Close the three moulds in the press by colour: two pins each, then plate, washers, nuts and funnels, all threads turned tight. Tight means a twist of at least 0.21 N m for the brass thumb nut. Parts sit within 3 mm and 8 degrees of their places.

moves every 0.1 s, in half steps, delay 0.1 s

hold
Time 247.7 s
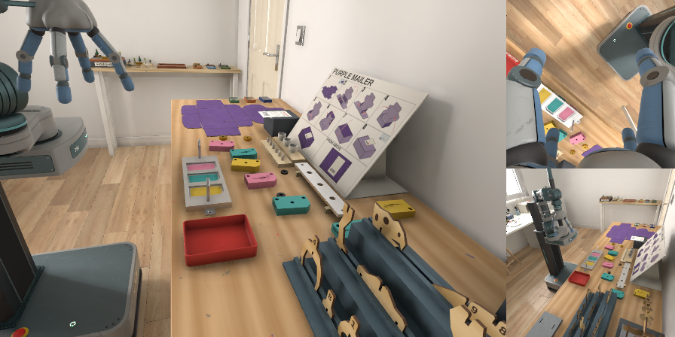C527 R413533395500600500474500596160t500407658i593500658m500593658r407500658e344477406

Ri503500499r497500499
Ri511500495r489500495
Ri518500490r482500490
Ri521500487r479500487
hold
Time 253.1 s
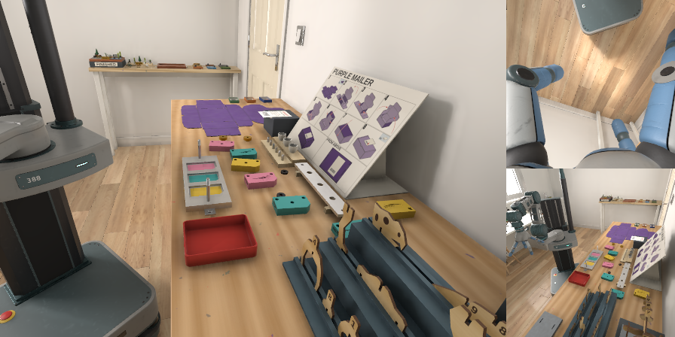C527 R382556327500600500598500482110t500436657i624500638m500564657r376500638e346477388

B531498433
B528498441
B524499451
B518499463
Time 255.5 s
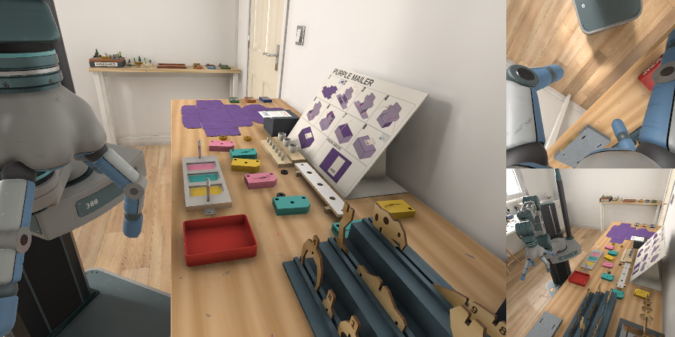C527 R454557316500600500598500519110t500436657i624500638m500564657r376500638e398477359

B526502580
B525502575
B524502572
B522502567
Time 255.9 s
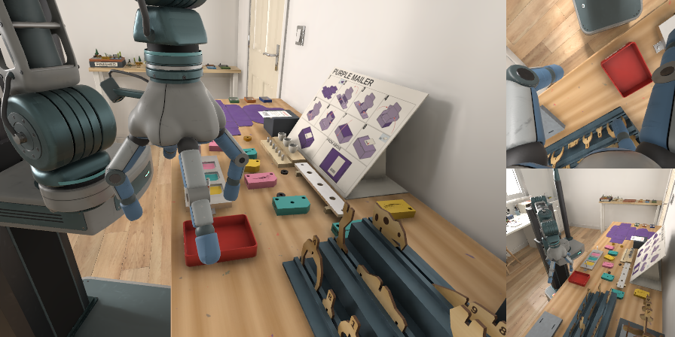C527 R482557334500600500591500542110t500436657i624500638m500564657r376500638e417477362

B520502560
R498500498 B518502554
B516501547
B514501539
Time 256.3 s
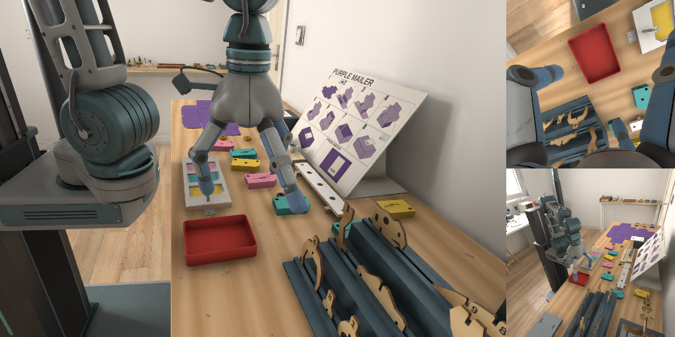C527 R502557354500600500580500560110t500436657i624500638m500564657r376500638e434477370

B511501532
B508501525
B506501516
R500498498 B503501507
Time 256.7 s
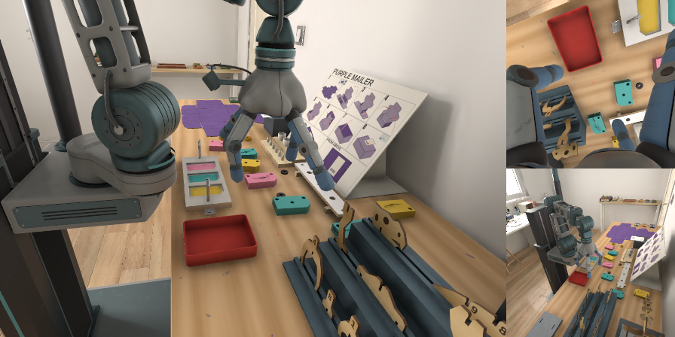C527 R508557364500600500574500567110t500436657i624500638m500564657r376500638e438477372

R500500498
hold
hold
hold
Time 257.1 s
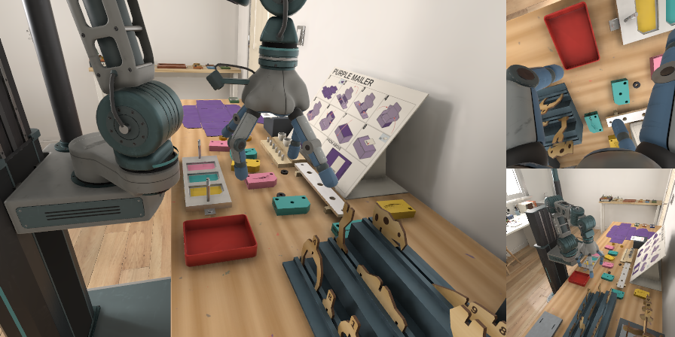C527 R509557365500600500574500568110t500436657i624500638m500564657r376500638e439477373

R509482502500498500500 B500500500
R525466505500496500500
R562476514500492500500
R596498522500486500500
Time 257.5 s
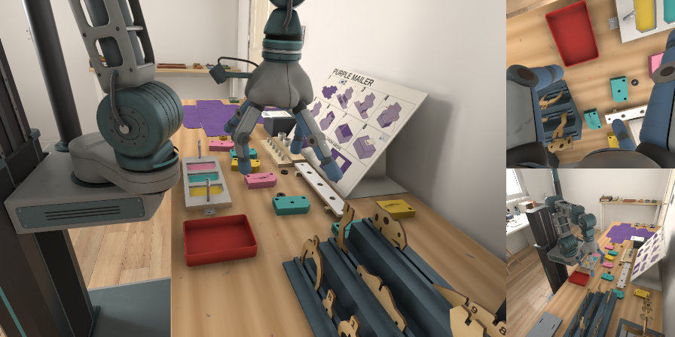C527 R512553365500600500573500569110t500436657i624500638m500564657r376500638e441477373

R618516528500480500500
R624524529500478500500
R624528529500478498500
R626528529500476498500
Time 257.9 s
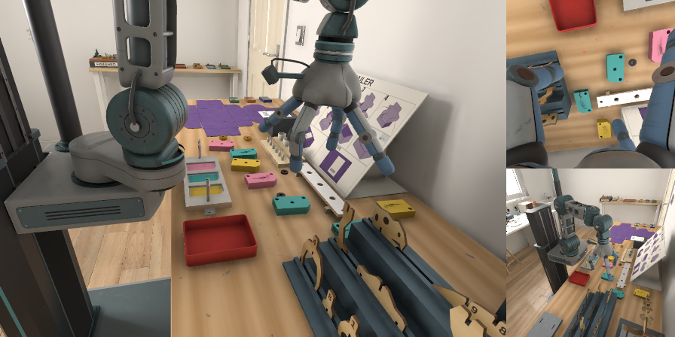C527 R534555370499600501564500577110t500436657i624500638m500564657r376500638e464476374

R626528529500476498500
R626528529499476496500
R626530529499478496500
R624530529499478496500
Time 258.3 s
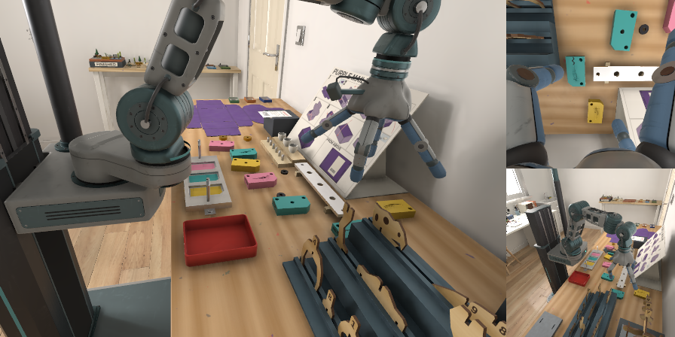C527 R563561377499600500547500588110t500436657i624500638m500564657r376500638e496487379

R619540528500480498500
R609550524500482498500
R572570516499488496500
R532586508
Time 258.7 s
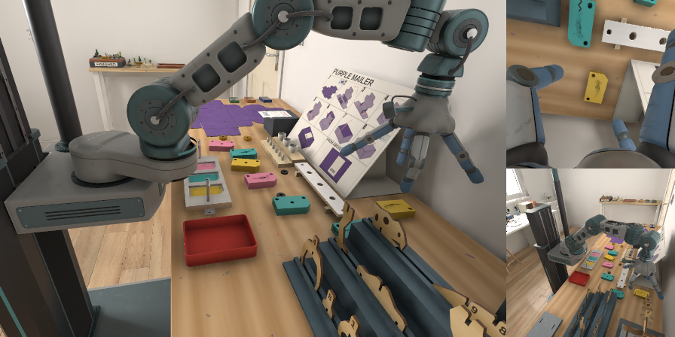C527 R585569382498600500536500593110t500436657i624500638m500564657r376500638e513503383

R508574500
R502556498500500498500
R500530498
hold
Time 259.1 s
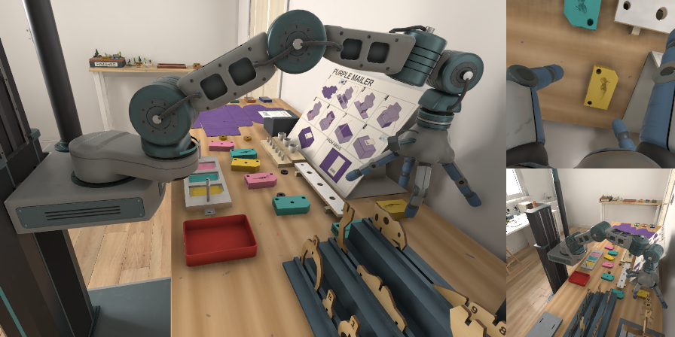C527 R589584383500600500534500594110t500436657i624500638m500564657r376500638e517509384

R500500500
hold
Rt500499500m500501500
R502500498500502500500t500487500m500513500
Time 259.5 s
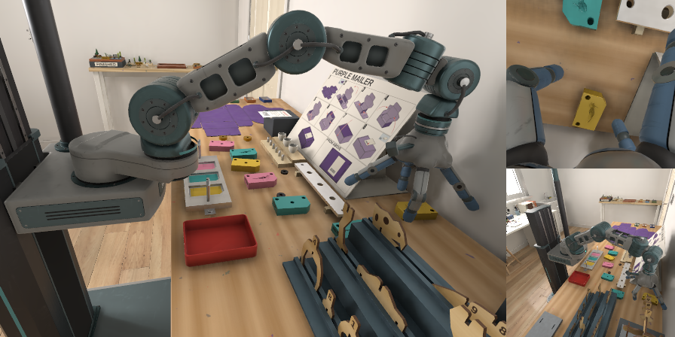C527 R589585383500600500534500594110t500436657i624500638m500564657r376500638e517509384

R503500495500506500500t500475500m500525500
R507502493500510500500t500473500m500523501
R509504492500514500500m500519499
R508504490500516500500
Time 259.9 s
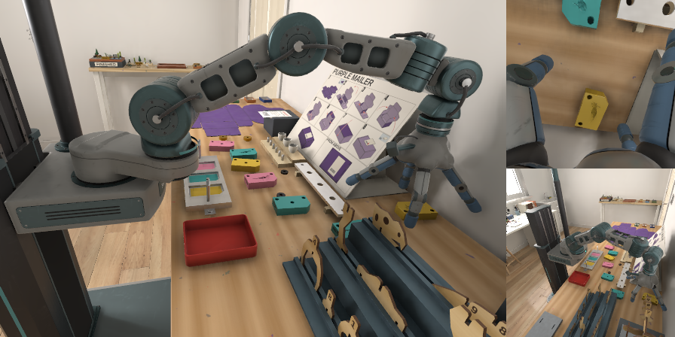C527 R589585382500600500537500593152t500413658i624500638m500584658r376500638e518510384

R508504490500518500500t500499500
R510502490500518500500m500502500
R510502490500518500500
R508504490500520500500
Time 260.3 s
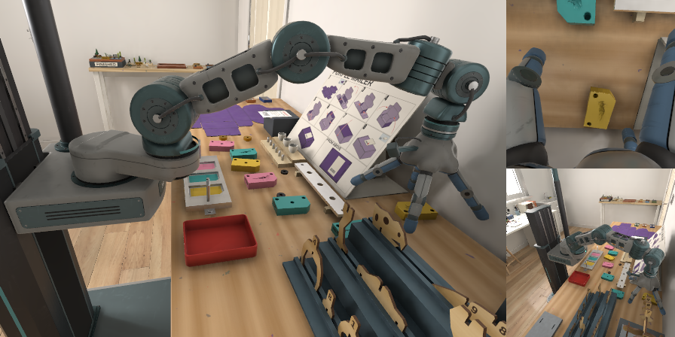C527 R591586380500600500549500587160t500406658i624500638m500593657r376500638e520513383

R508504490500520500500
R510504490500518500500
R510504490500518500500
R508504490500518500500
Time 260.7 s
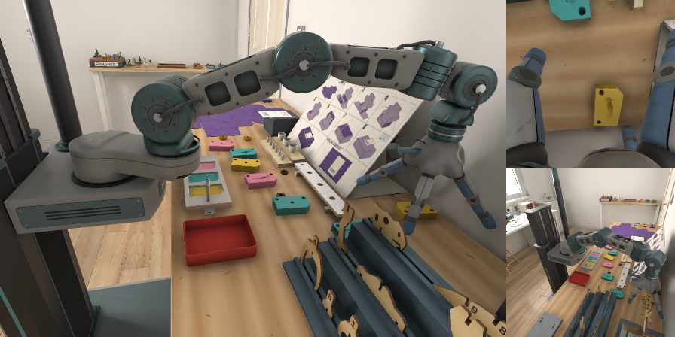C527 R593587378500600500561500580160t500407658i624500638m500594658r376500638e522517383

R510502490500516500500
R508502490500514500500
R507504495500510500500
R504502497
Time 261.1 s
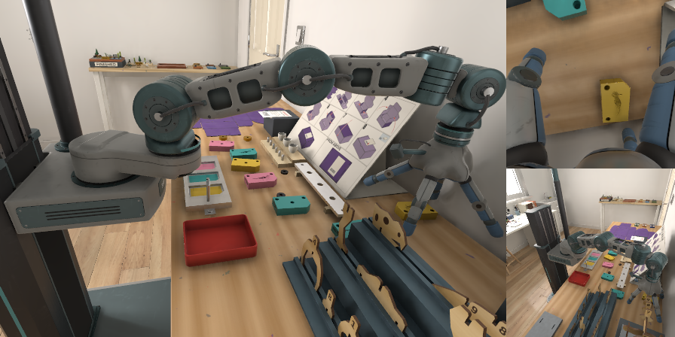C527 R595588376500600500570500572160t500407658i624500638m500594658r376500638e524522383

hold
R500500498
hold
hold
R500502498
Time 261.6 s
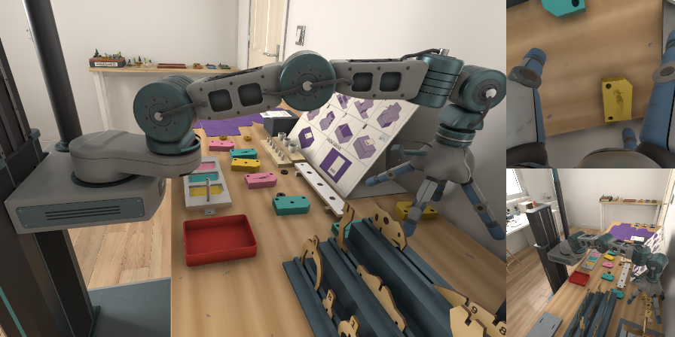C527 R596588375500600500571500570160t500407658i624500638m500594658r376500638e524524382

R498508498
R498514498
R500518500500502498500
R500520500
